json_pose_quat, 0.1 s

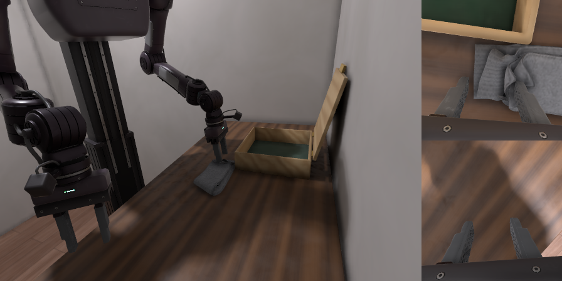R 386 -271 102, 15 -9 -99, -51 -86 0, 46. L 287 236 39, 13 4 -99, 35 -94 0, 58. Base. Camera 773 -336 403, -64 68 -37, 75 66 -8
{"right": {"position": [0.386, -0.271, 0.102], "rotation": [0.022, 0.961, -0.263, 0.083], "gripper": 0.046}, "left": {"position": [0.287, 0.236, 0.039], "rotation": [0.010, -0.982, -0.175, -0.068], "gripper": 0.058}, "base": [0.000, 0.000, 0.000]}

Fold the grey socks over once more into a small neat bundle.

{"right": {"rotation": [0.021, 0.961, -0.263, 0.083]}, "left": {"position": [0.288, 0.232, 0.071], "rotation": [0.010, -0.982, -0.178, -0.070]}}
